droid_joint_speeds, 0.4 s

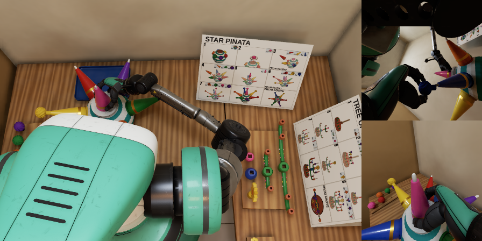R joints 41 24 -63 92 -110 44 -155, 410 119 214, -38 54 -75, 82 58 0, 48, tips 16 14 124, 24 75 125, 6 77 125, -10 43 56, -22 42 50. L joints -15 60 -76 99 -134 -99 90, 170 217 198, 99 11 11, 0 73 -68, 28, tips 10 -25 124, 24 -69 125, 6 -67 125, -10 -43 56, -22 -42 51. Torso joints 395. Base. Camera -131 -160 1312, 38 0 -92, -2 -100 0

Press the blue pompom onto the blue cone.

[0.00, 0.00, 0.00, 0.00, 0.00, 0.00, 0.00, 0.66, 0.000, 0.000, 0.000, 0.000, 0.000, 0.000, 0.000, 0.000, 0.000, 0.000, 0.000, 0.000, 0.000, 0.000, 0.000, -0.02, 0.01, -0.01, 0.03, -0.01, 0.00, -0.03, 0.87, 0.001, 0.009, 0.005, 0.001, -0.005, 0.002, -0.002, -0.003, 0.002, 0.000, 0.000, 0.000, 0.000, 0.000, 0.000, 0.000, 0.000, 0.000, 0.000]
